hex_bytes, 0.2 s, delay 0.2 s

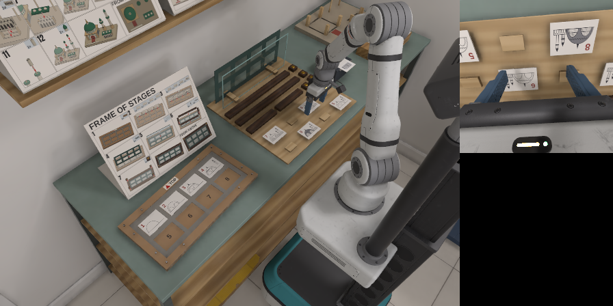R 359 1046 1084, -1 100 0, -68 -1 -73, 93. Base. Camera 1129, 2 78 62, 100 -2 0

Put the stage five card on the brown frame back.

89C5908457FA80480B276800800800
